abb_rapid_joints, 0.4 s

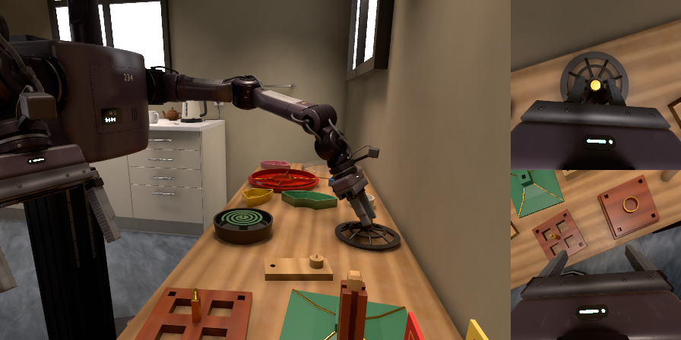R joints 109 101 -93 130 -83 -10 -52, 409 -414 185, 45 -7 -89, -17 -99 0, 110. L joints 88 20 -105 52 -46 -3 -71, 751 145 55, 51 -13 -85, -26 -97 -1, 40. Torso joints 663. Base. Camera 723 -651 363, -32 92 -24, 94 33 0
T_ROB_R: MoveAbsJ [109.0,101.2,-93.1,130.3,-82.8,-9.6,-52.3], vmax, fine, tool0;
T_ROB_R: g_MoveTo 110.0;
T_ROB_L: MoveAbsJ [87.6,20.3,-105.3,52.0,-46.0,-2.7,-70.6], vmax, fine, tool0;
T_ROB_L: g_MoveTo 40.0;
Set_torso [662.6];
Set_base [0.0,0.0,0.0];

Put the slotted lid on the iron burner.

T_ROB_L: MoveAbsJ [87.1,20.1,-105.4,51.5,-45.3,-2.8,-70.8], vmax, fine, tool0;
